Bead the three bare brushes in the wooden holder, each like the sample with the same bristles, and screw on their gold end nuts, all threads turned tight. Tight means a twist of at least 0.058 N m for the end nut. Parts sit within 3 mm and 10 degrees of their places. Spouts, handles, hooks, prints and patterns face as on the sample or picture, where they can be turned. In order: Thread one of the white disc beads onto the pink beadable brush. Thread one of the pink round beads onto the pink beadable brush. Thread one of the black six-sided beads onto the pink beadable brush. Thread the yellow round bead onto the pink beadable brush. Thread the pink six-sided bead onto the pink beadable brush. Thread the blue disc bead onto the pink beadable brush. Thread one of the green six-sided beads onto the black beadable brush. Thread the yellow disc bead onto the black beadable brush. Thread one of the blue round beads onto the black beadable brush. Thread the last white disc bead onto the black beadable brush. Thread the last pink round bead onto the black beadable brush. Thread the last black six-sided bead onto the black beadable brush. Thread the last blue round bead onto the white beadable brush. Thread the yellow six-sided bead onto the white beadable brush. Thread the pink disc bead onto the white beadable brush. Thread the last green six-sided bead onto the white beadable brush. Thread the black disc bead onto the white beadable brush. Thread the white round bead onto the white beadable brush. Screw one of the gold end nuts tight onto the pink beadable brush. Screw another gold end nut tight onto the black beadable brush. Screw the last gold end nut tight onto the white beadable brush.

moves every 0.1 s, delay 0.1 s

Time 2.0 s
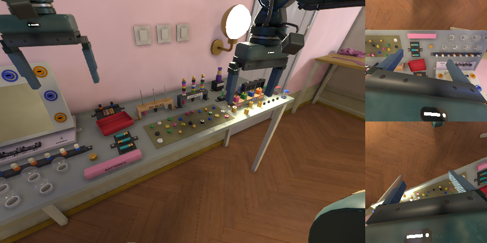C536 R545547339500600500404500472110e597491286 L434535333499600499404499472110e407493265

hold
B501499500
B504496500
B509491500
B514486500
B518481500
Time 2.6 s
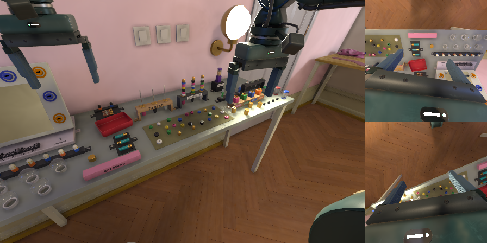C536 R545546339500600501404500472110e598491286 L434535333500600499404499472110e407493265

B522477500
B526473500
B529470500
B532467500
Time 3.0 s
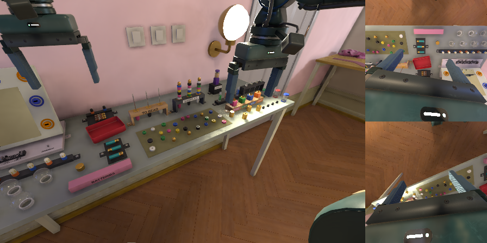C536 R545546339500600501404500472110e598491286 L434535333500600499404499472110e407493265

B534465500
B536463500
B537461500
B538461500
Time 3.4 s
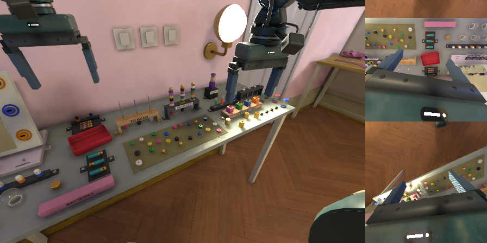C536 R545547339500600500404500472110e599491288 L434535333500600499404499472110e408493267

B538460500
B537461500
B536462500
B536464500
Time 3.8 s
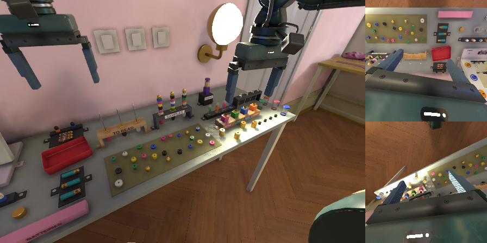C536 R545547339500600500404500472110e598491286 L434535333500600499404499472110e407493265

B534466500
B531468500
B527471500
B524475500
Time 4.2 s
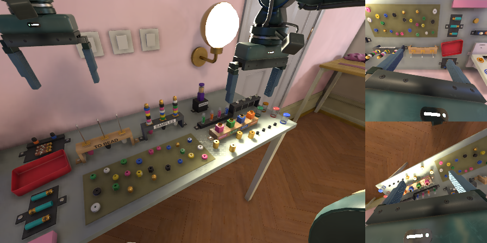C536 R545547339500600500404500472110e598491285 L434535333500600499404499472110e407493265

B520479500
B517483500
B512487500
B508492500
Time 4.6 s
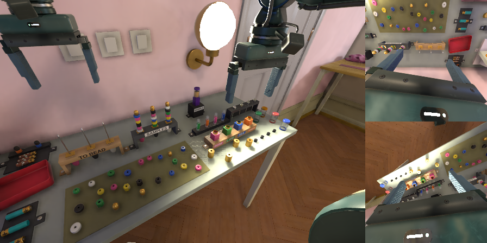C536 R545547339500600500404500472110e597491286 L434535333499600499404499472110e407493265

hold
hold
hold
hold
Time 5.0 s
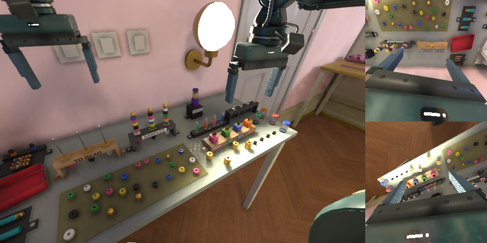C536 R545547339500600500404500472110e598491286 L434535333499600499404499472110e407493265

hold
R506500504 L500506496500499500460
R514500508 L499514491500499500460
R526500515 L499526484500497500460
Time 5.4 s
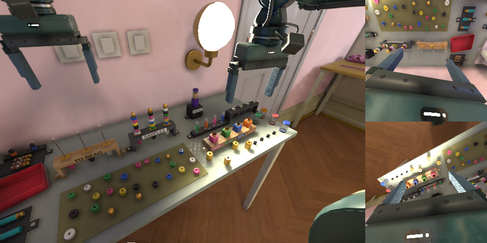C536 R545547339500600500404500472110e598491286 L434536332500600499404499472110e406493265

R536500521 L499536478500496500460
R541500524 L499542473500496500460e476505481
R541500525 L498544472500496500460e478506482
R542500524 L498545471500495500460e479508483
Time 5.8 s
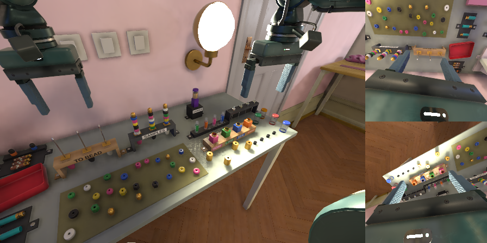C536 R561546348500600500404500472110e603497286 L434552322499600499406499467070e395496257

R539500523 L498545471500495500466e480510486
R531501518 L499545471500495500500e483510488
R520500512 L499545471500496500500e485510489
R510500506 L498546471500496500500e482517492
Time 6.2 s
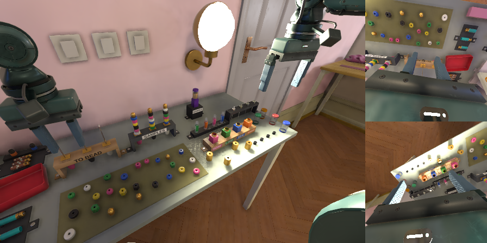C536 R574547356500600500404500472110e604499287 L433569312499600500408499461039e389499253

L497545471500495500500e480523494
L498545472500495499500e480528495
L498545471500495499500e481531494
L498541470500496500500e480534492
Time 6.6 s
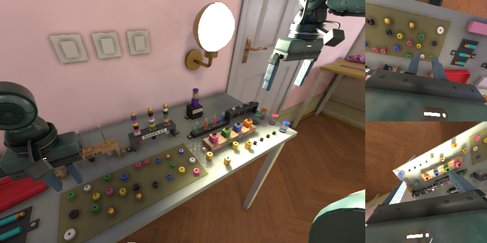C536 R577547357500600500404500472110e605500288 L432588299500600500411500455032e381508250

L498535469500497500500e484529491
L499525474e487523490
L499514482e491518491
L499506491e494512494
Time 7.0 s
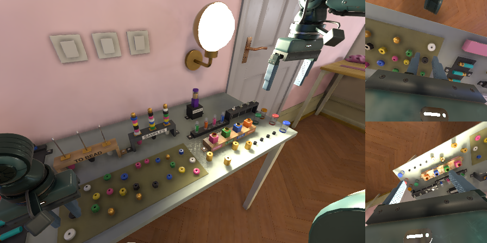C536 R577547357500600500404500472110e605500288 L432602287500600500413500451032e375520247

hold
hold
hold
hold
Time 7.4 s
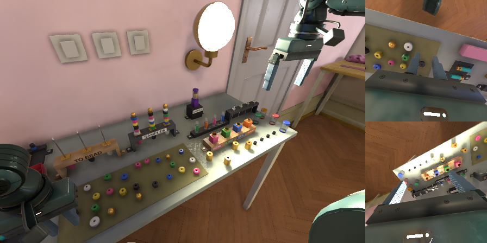C536 R577547357500600500404500472110e605500288 L431604285500600500413500451032e373523245

L505500502
L512501505
L522503509
L528503512
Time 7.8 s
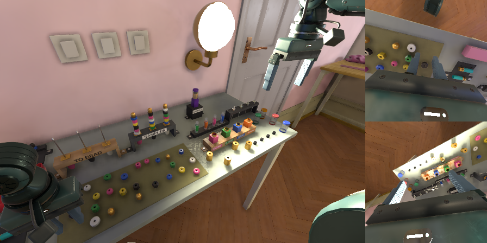C536 R577547357500600500404500472110e605500288 L435604286500600500413500451032e374522248

L525503511
L518502508
L509501503
hold
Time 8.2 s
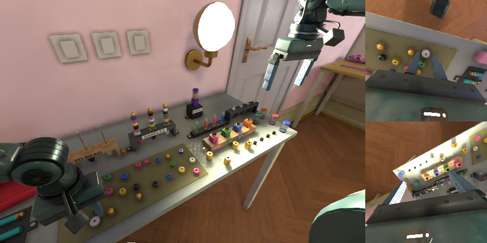C536 R577547357500600500404500472110e605500288 L444605290500600500413500451032e381522259

hold
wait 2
L499504500
L499508500
L499511499
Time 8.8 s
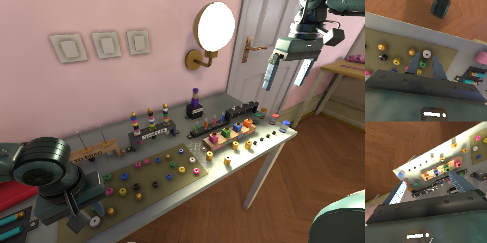C536 R577547357500600500404500472110e605500288 L444606290500600500413500451032e381522260

L499511499
L500510500e501502503
L500508500e502500503
L500505500
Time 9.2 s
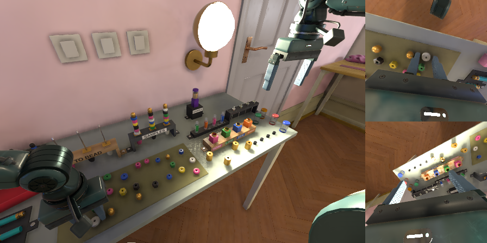C536 R577547357500600500404500472110e605500288 L443610290500600500413500451032e381524261

hold
hold
L500500500500499500468
hold
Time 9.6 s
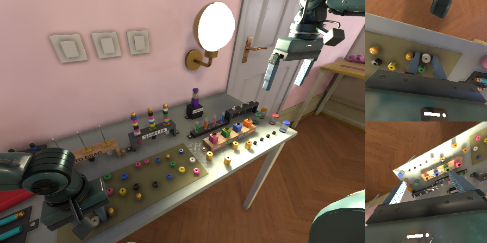C536 R577547357500600500404500472110e605500288 L443611290500600500413500451032e382524261

hold
hold
hold
hold
L500492500
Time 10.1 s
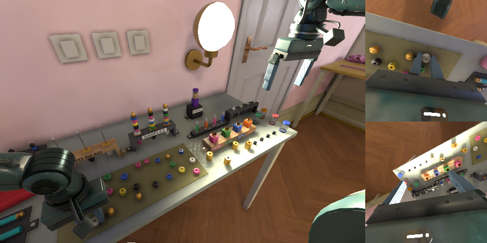C536 R577547357500600500404500472110e605500288 L443611290500600500413500450022e382524261

L499483501
L494471507
L487463513
L479461522
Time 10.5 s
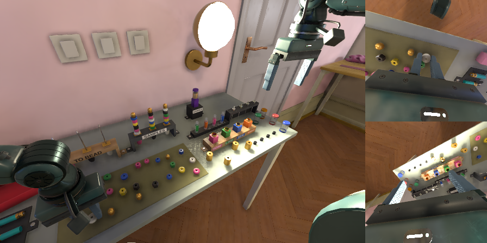C536 R577547357500600500404500472110e605500288 L443605291500600500413500450022e381521259

L473464529
L470467532e499490491
L470467532500499501500
L470467532
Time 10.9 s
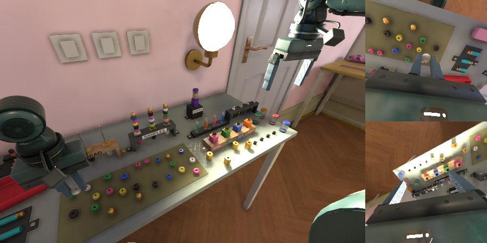C536 R577547357500600500404500472110e605500288 L433590302500600500413500450022e379517253

L470468533500499500500
L470468533
L470469532
L470474532e510493511
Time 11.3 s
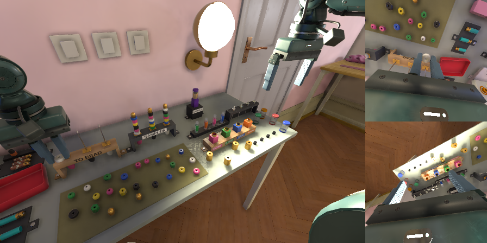C536 R577547357500600500404500472110e605500288 L420576316501600500414500449022e380514253

L471482532500499501500
L477490526
L484497517
L491500508
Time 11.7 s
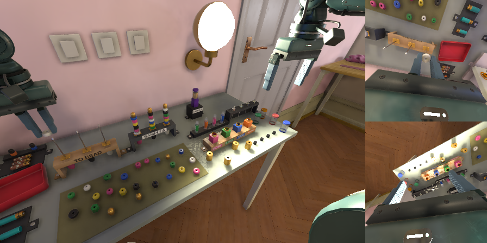C536 R577546357500600500404500472110e605500288 L408567329500600499414500449022e384513259

L497500503
hold
hold
L500506501
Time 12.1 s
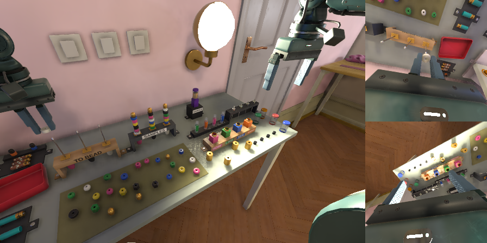C536 R577546357500600500404500472110e604500288 L407567331500600500414499449022e384513259

L500512501
L500516501
L500516501
L500514500
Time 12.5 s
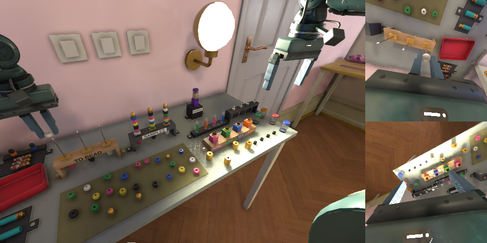C536 R577546357500600500404500472110e605500288 L407572331500600500414500449022e384515260

L500516500
L500523500e498507501
L500532501e498509502
L499537500
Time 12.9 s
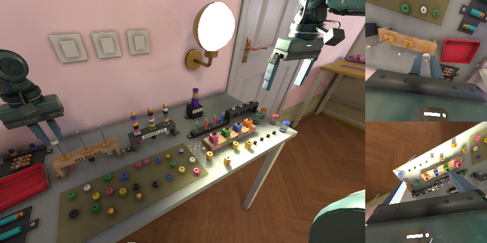C536 R577546357500600500404500472110e604500288 L407580331500600500414500449022e383518261

L499536500
L500527500
L500516500501500500510
L500507500
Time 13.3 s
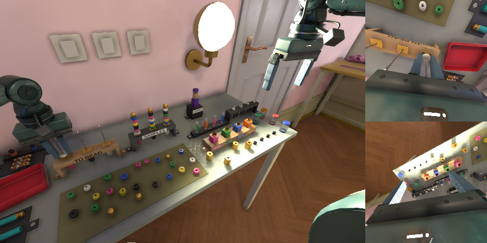C536 R577547357500600500404500472110e605500288 L407593331500600500414500449022e382523262

L500503500
hold
hold
hold
L504497494
